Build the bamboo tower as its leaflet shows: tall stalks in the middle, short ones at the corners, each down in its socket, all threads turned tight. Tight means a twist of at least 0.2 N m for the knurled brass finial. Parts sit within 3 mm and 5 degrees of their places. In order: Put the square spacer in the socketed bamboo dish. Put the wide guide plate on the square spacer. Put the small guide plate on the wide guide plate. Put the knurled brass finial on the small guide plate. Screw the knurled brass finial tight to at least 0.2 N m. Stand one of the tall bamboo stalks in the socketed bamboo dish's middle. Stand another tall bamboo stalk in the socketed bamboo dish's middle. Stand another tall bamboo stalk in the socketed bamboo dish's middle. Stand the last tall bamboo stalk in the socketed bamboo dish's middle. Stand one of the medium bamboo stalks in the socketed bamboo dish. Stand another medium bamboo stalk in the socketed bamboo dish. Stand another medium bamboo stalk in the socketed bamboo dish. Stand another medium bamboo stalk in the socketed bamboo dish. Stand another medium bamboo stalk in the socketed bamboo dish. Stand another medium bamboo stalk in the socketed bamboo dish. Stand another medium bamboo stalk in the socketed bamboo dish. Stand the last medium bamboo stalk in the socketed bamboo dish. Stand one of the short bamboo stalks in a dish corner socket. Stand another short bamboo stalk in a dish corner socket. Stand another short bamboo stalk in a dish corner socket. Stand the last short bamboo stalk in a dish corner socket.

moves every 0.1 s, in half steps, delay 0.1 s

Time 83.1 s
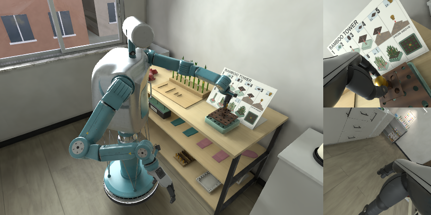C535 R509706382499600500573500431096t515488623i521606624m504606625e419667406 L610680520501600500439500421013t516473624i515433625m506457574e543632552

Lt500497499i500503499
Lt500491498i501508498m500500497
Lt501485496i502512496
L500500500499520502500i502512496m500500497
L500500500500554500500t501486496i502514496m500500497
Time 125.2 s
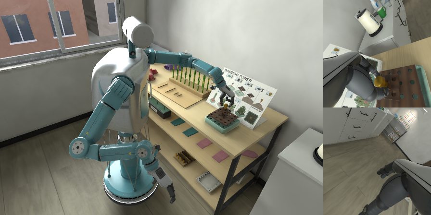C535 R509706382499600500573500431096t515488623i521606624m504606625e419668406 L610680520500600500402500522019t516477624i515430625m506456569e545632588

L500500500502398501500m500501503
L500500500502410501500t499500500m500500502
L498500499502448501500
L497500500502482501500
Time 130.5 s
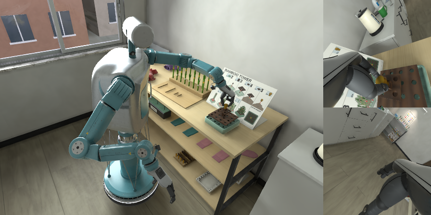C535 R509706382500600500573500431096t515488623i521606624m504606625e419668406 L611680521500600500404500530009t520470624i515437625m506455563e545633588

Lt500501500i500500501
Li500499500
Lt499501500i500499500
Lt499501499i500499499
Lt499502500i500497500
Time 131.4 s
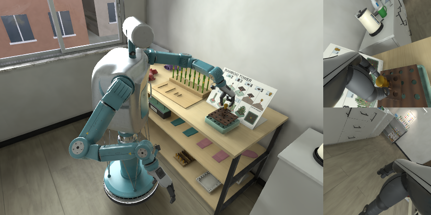C535 R509706382500600500573500431096t515488623i521606624m504606625e419668406 L611680521500600500405500530022t517478624i515428625m506456567e545633588

L500494500m500500502
L500482500m500500502
L500470500m500500502
L500466500
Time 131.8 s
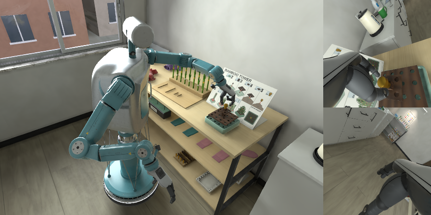C535 R509706382500600500573500431096t515488623i521606624m504606625e419668406 L611678521500600500405500530021t516478624i515428625m506455571e545632588

L500468500t499500500m500500502
L501476498
L500486500m500501501
Lm500501501
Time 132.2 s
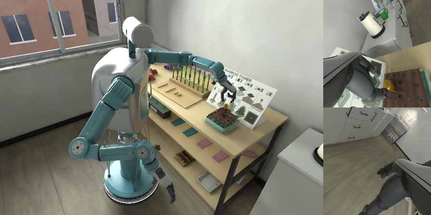C535 R509706382500600500573500431096t515488623i521606624m504606625e419668406 L611672521500600500405500530021t515478624i515428625m506456573e545629588

hold
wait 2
L500500497e498524493
Le496544489
L500502500e493554484
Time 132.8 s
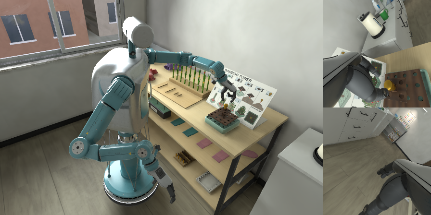C535 R509706382500600500573500431096t515488623i521606624m504606625e419668406 L611671521500600500405500530021t515478624i515428625m507457574e545631587

Le491554480
L500500500e489552475
Le490550471
Le488548467
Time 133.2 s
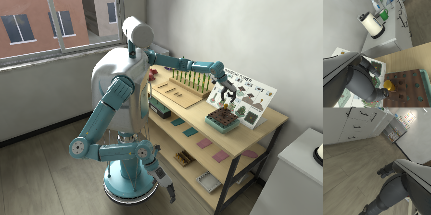C535 R509706382499600500573500431096t515488623i521606624m504606625e419668406 L611671521500600500405500531021t515478624i515428625m507457574e543642583

Le487544463
Le483540460
Le483538458
Le483534455
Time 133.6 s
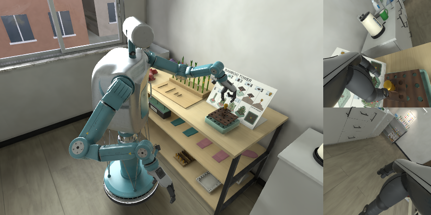C535 R509706382499600500573500431096t515488623i521606624m504606625e419668406 L611671521500600500405500530021t515478624i515428625m507457574e541652576

hold
Le496508486
hold
hold
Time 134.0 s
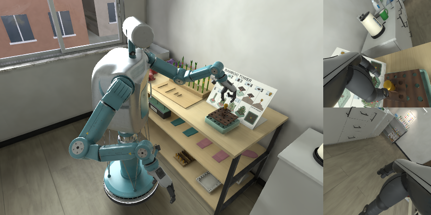C535 R509706382500600500573500431096t515488623i521606624m504606625e419668406 L611672521500600500405500530021t515478624i515428625m507457574e538656569

hold
L487496500500504500500t500497500i500504500e500500513
L471494497500508500500t500496500i500506500e500502528
L458500494500516500500t500496500e497508539
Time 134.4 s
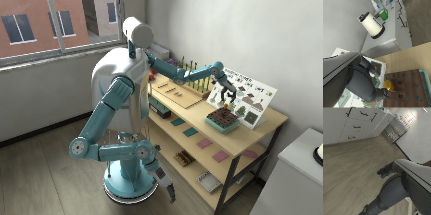C535 R509706382499600500573500431096t515488623i521606624m504606625e419668406 L610671521500600500405500531020t515478624i515429626m507457574e538656570

L451508493500522500500t500496500i500506500e494514542
L445518494499528502500t500497500i500506500e487522538
L445528494499534502500t500497500i501506500
L448536494499538502500t500497500i501506500
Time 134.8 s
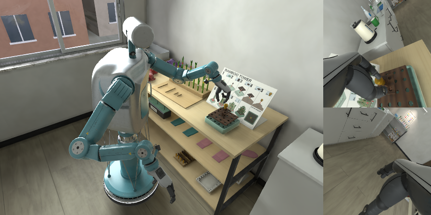C535 R509706382500600500573500431096t515488623i521606624m504606625e419668406 L600673520500600500411500545011t515473624i515436626m507457574e537659578

L453542497500538500500t500496500i501506500
L457550498500536500500t500496500i501506500
L459558500499534502500t500496500i501506500
L469562500499526502500t500496500i501506499
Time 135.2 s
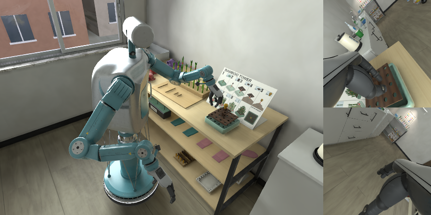C535 R509706382500600500573500431096t515488623i521606624m504606625e419668406 L590681518501600500426501568004t515469624i516443626m507457574e531666584

L480560499500518500500t500496500
L490548500t500496500
L497532500500504500500t500496500
L500516500t500496500
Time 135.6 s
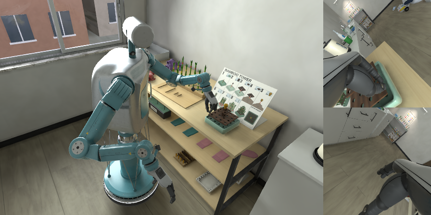C535 R509706382500600500573500431096t515488623i521606624m504606625e419668406 L585694518501600500437500577000t516464624i517449625m507457574e526672588

Lt500496500
Lt500495500
hold
Lt500489496i501510496m500500499
